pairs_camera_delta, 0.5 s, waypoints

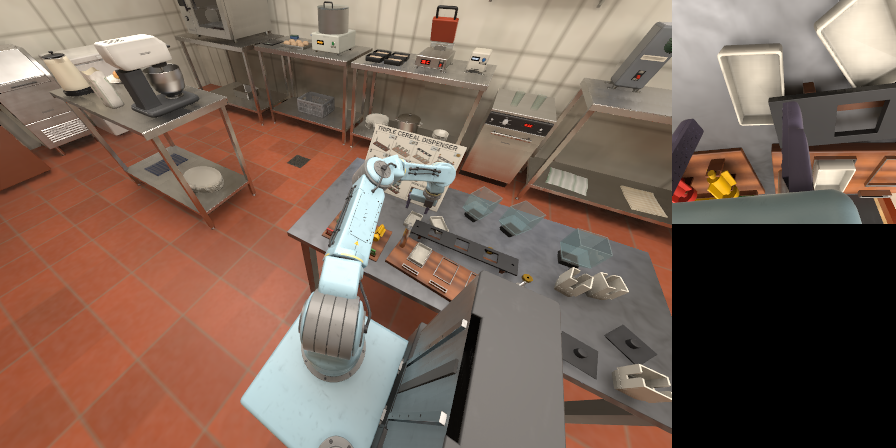R 385 -57 971, 0 65 76, 90 33 -29, 70. Base. Camera 777, 0 -65 -76

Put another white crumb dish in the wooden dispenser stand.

position x=+8 y=+2 z=+21 rotation rx=+0.3 ry=+6.7 rz=+8.2 | base forward=+0 left=+0 turn_left=+0.0
